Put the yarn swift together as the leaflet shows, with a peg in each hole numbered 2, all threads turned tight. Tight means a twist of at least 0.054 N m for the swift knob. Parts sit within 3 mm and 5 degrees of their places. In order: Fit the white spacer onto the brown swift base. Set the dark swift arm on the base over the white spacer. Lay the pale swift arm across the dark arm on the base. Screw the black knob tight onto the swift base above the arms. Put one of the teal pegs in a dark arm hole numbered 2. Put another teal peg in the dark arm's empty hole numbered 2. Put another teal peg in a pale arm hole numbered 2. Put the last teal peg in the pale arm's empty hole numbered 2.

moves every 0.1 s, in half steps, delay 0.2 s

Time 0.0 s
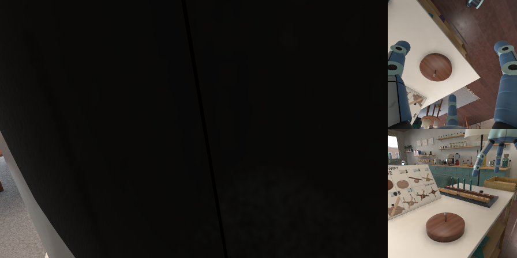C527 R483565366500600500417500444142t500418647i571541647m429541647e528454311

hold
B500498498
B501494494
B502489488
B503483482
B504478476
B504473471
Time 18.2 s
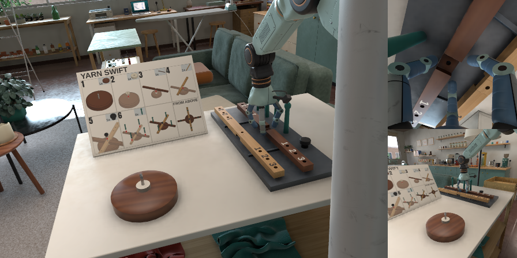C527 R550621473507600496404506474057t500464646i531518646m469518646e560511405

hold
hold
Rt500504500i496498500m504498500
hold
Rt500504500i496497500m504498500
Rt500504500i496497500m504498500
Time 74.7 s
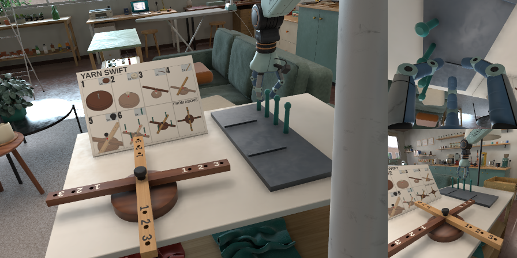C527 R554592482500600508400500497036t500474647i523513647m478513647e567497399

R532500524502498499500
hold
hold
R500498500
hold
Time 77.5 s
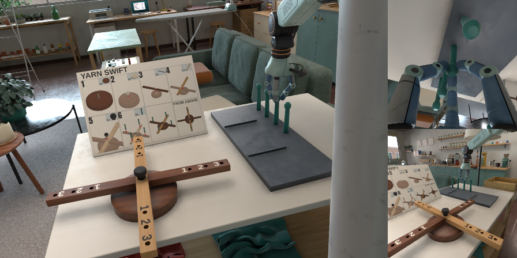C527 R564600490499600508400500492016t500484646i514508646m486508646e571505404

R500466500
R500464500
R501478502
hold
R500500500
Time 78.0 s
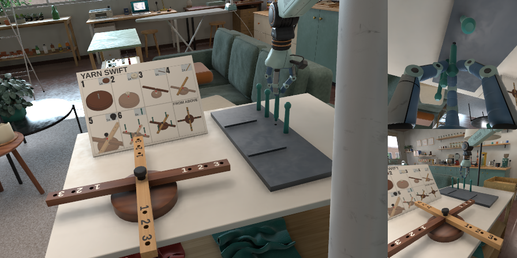C527 R564592490499600509400500492016t500484646i514508646m486508646e571502403

hold
R497498497
R483490481500498500500
R467478464500496500500
R453468446500494500500
R443464437500488500500
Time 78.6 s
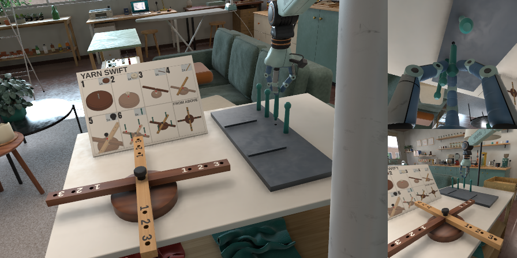C527 R562591487499600509400500491016t500484646i514508646m486508646e569497400

R438460431498482501500
R435464428497480499500
R434470426497478499500
R431476423498478501500
R430484421498478501500
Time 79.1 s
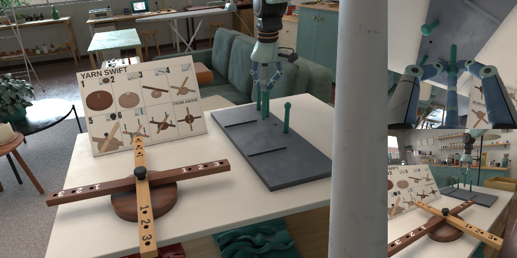C527 R544581467498600509403501475016t500484646i514508646m486508646e563480386

R430490421497478499500
R430496421497478499500
R431498423498478501500
R430500421498476501500
R430500421498476501500
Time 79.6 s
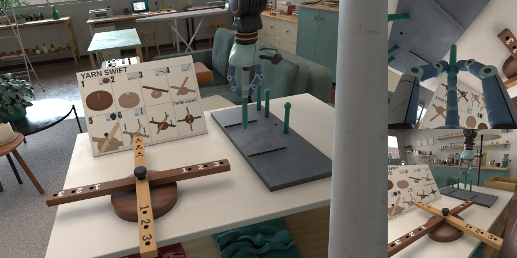C527 R524578445497600508411501455016t500484646i514508646m486508646e557471373

R428502422497478499500
R430506421497480499500
R437508429498484501500
R443510437498488501500
R454512448
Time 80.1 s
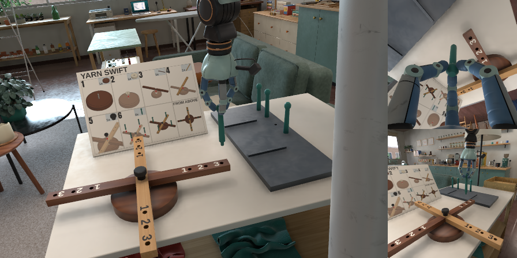C527 R507579426497600506420501440016t500484646i514508646m486508646e551467365

R467512462498498501500
R483508479
hold
R500498500499500503500
hold
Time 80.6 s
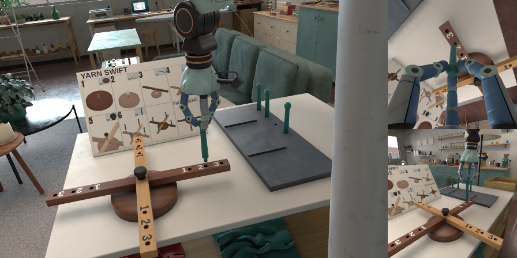C527 R497582415497600505423501436016t500484646i514508646m486508646e548467362

hold
R500502500
R499504498
R501508497
R501510497
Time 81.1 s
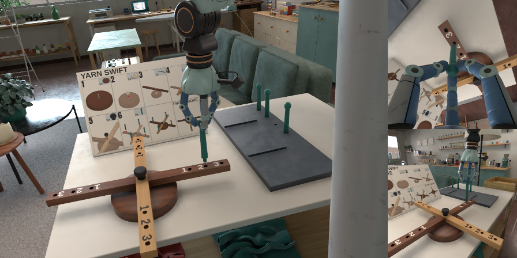C527 R497582415496600505423500436016t500484646i514508646m486508646e548467362

R501510497
R499510498
R500510500
R500510500
R500510500
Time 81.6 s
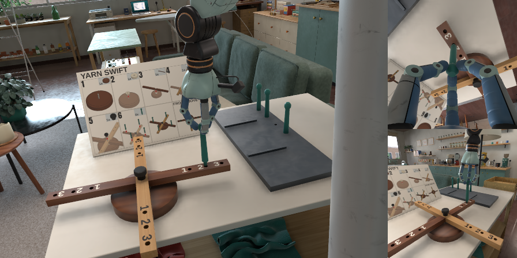C527 R497585415496600505423500436016t500484646i514508646m486508646e547468363

R500510500
R500510500
R501510502
R501508502
R500504500
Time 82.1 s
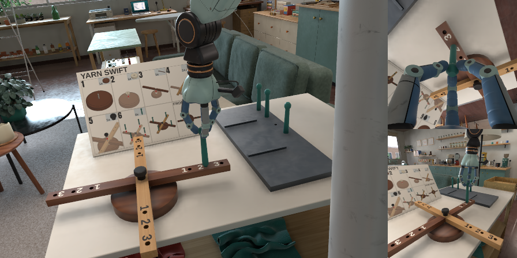C527 R497587415496600505423500436016t500484646i514508646m486508646e546469365

hold
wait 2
Rt500506497i492496496m509496496
Rt500501500i499500500m501500500
Rt500498500i502501500m498501500
Rt500496500i503502500m496502500
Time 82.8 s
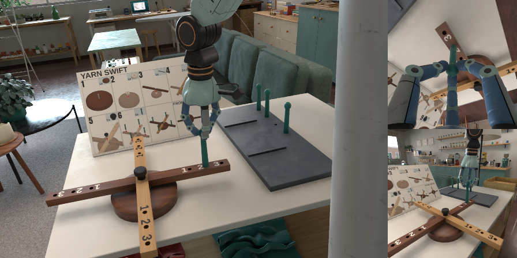C527 R497588415496600505423500436017t500484646i515508646m486508646e546470365

Rt500492500i506504500m493504500
Ri506504500m494504500
Ri504502500
Ri502501500
R501486502t500499500i501501500m499501500
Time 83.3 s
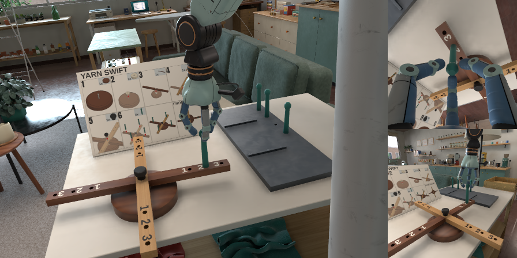C527 R497588415496600505423500436034t500475646i521512647m478512647e546469365

R503462501i501501500
R517450519
R536458550502504499500
R549474575504510500500
R556488585505514502500
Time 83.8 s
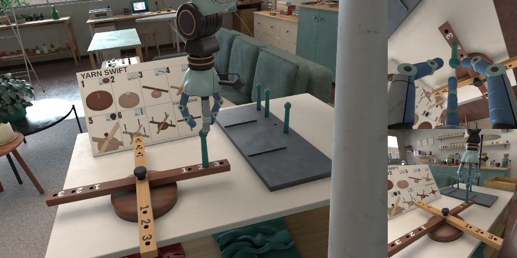C527 R502579420496600506422500437036t500474646i523513647m477513647e550467363

R561496587505516502500
R562500589508518503500
R560500590510520502500
R562502589510520502500
R559502588510520502500
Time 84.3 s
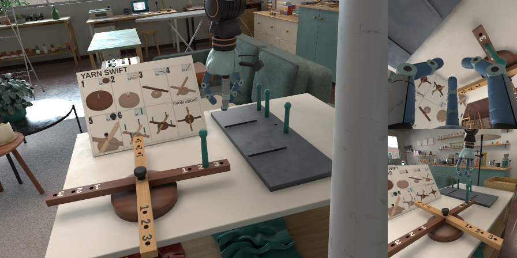C527 R516578442494599511414501449036t500474646i523513647m477513647e555470372

R560504590510520502500
R559506588510520502500
R559512588508520503500
R558518586508518503500
R561524587510520502500
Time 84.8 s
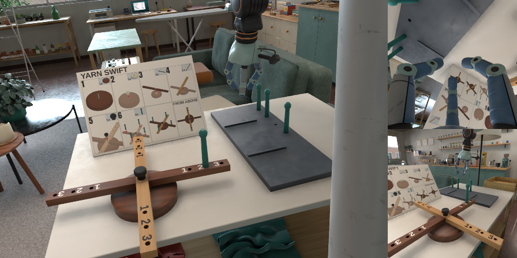C527 R533579467495598520406502466036t500474646i523513647m477513647e560478383

R558526586510520502500
R556528585510518502500
R555530583509516501500
R549530575507512501500
R542528563505508502500
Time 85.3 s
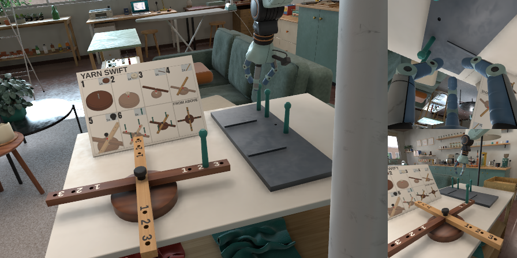C527 R550585491496596527401501483036t500474646i523513647m477513647e565493397

R534522551
R520514533
R508506514
hold
R499500498
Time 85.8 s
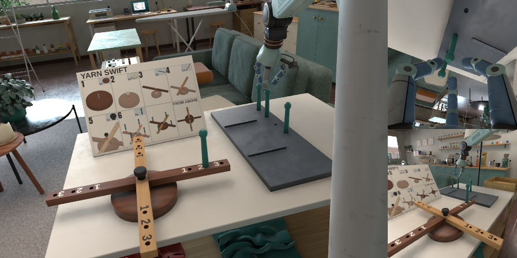C527 R559591504497596529401500488036t500474646i523513647m477513647e569505404

hold
R501506502500502500500
R505518502
R506530504
R505534507
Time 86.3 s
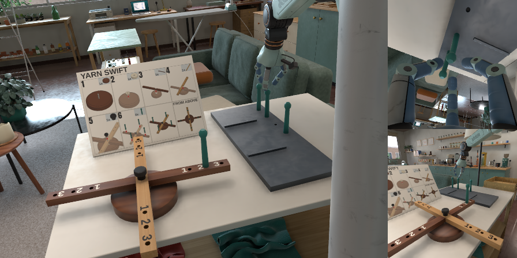C527 R559593505497595530401500489036t500474646i523513647m477513647e569506404

R501530508
R499524507
R499514503
R500506500
hold
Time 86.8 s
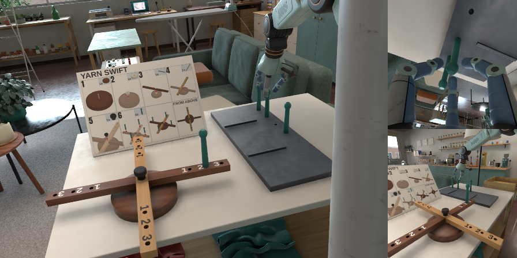C527 R560600506497595530401500489036t500474646i523513647m477513647e569511406

hold
Rt500504500i496497500m504497500
hold
Rt500504500i496497500m504497500
Rt500504500i495497500m505497500
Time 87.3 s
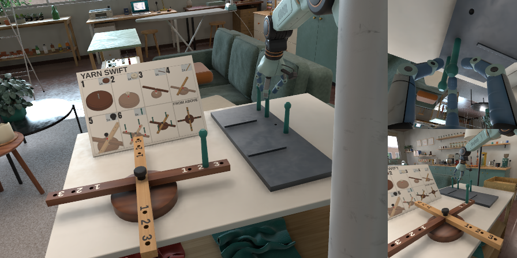C527 R560600506497595530401500489030t500477646i520512647m480512647e569511406

Rt500504500i495498500m505497500
Rt500504500i495498500m505497500
Rt500504501i495497500m505497500
Rt500502499i497498498m504498498
Rt500506496i491494494m510494494
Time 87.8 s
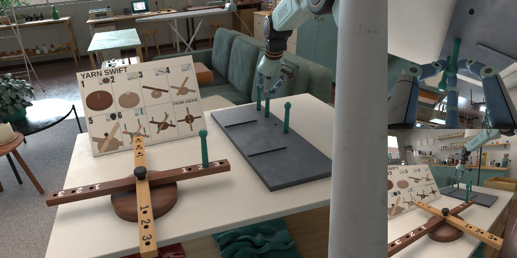C527 R560600506497595530401500489020t500482647i515509647m485509648e569511406

Rt500511494i485491491m516491490
R501494502t500513494i484491491m516491490
R501480502
R500470500m515491491
R500464500
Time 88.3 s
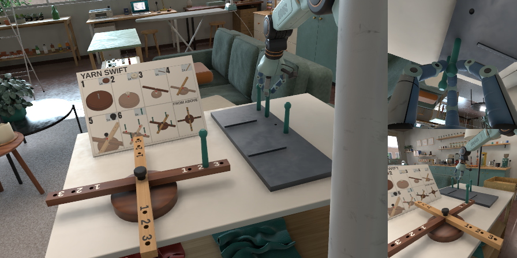C527 R560598506497595530401500489017t500483646i514508646m487508646e569510406

R498470501
R500486500
hold
R500500500
hold
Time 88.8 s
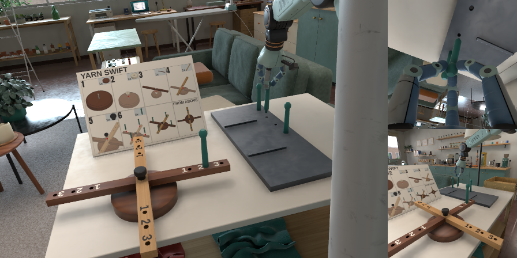C527 R560592506497595530401500489017t500483646i514508646m487508646e569508405

R488494492
R469486478
R449476463500498500500
R436470451500496500500
R426464444499492498500
R424464443499488498500
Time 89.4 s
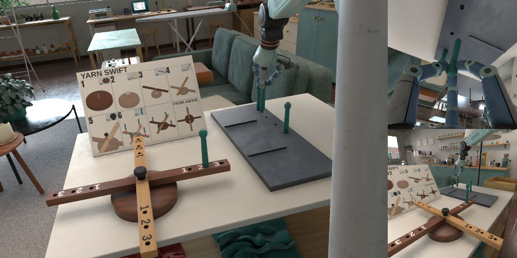C527 R550588499496595530401500487017t500483646i514508646m487508646e565498400

R420466440498484501500
R420472438498482501500
R416478436497480499500
R417486437499480498500
R415490438499478498500
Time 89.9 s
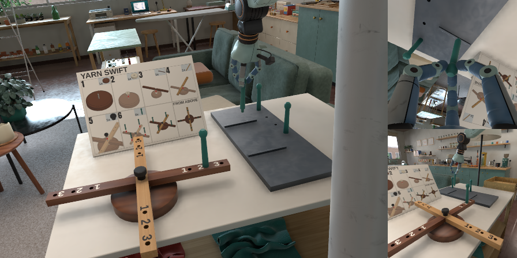C527 R530580484493595529403501474017t500483646i514508646m486508646e557485389

R415494438497478499500
R417500437498480501500
R414500436498480501500
R414500436498478501500
R415500438500478500500
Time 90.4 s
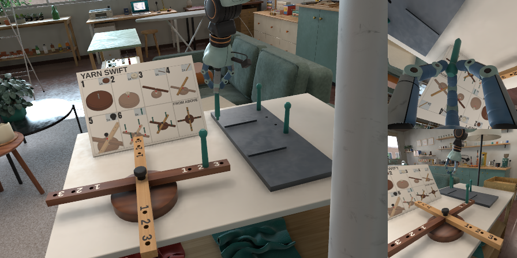C527 R506578466489596527410502456017t500483646i514508646m486508646e549480380

R417500437499480498500
R417500437497480499500
R414500436498478501500m514490491
R414500436500478500500
R417500437500480500500
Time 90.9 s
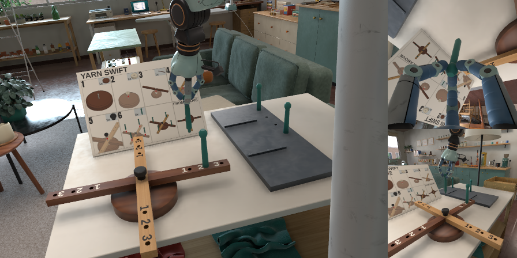C527 R482578449485596524421503439017t500483646i514508646m486508646e540479374

R414500436498480501500
R414500436498478501500
R414500436499478498500
R414500436500480500500
R414500436500480500500
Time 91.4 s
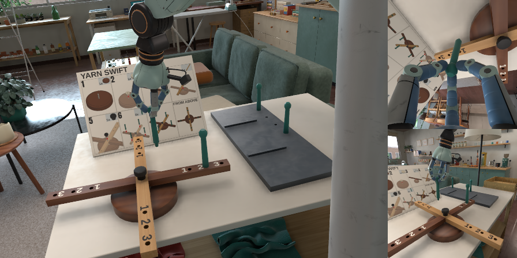C527 R456578430481596520437503423017t500482646i514508646m486507646e529482368

R414500436500478500500
R417502437498480501500
R414502436498482501500
R415504438500484500500
R420508440500488500500
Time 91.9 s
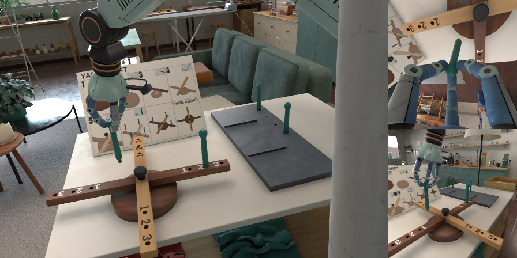C527 R435578414479596516451503413017t500482646i514508646m486507646e517489363

R425510445500492500500
R437512453
R449514463
R468510476499498503500
R487504490
